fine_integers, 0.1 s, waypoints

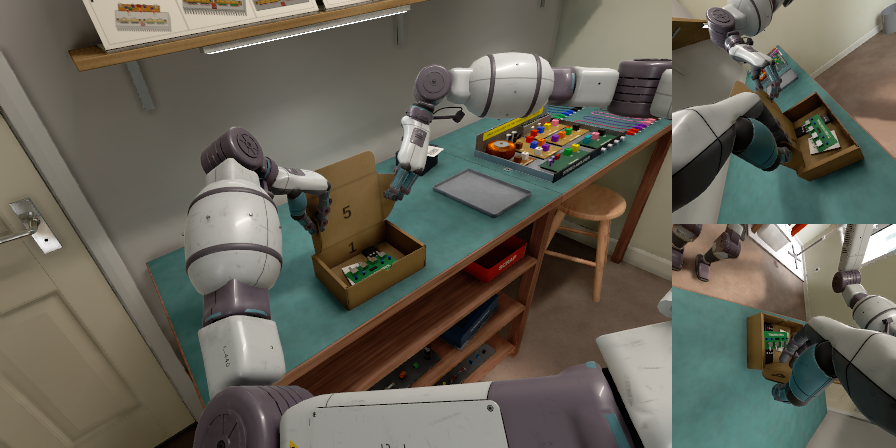R 790 -56 964, 44 23 -87, -69 70 -16, 42, tips 21 27 153, 30 89 154, 6 89 154. L 772 194 975, 7 -10 -99, -2 99 -10, 0, tips 21 -48 153, 29 -63 155, 6 -67 154. Base. Camera 159 499 1431, 72 -42 -56, -57 -82 -11
79008,-5612,96410,-10415,24047,520,4191,2124,2699,15341,2998,8912,15442,557,8948,15437,77159,19383,97502,-412,30709,-1504,0,2097,-4782,15287,2893,-6347,15492,593,-6732,15408,0,0,0

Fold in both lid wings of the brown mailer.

78951,-5522,96421,-9986,24107,720,4226,2131,2742,15324,2995,8917,15440,616,8981,15442,77183,19386,97564,-416,30698,-1491,0,2572,-8201,13742,2869,-3909,14322,614,-5718,14869,-32,6,-1
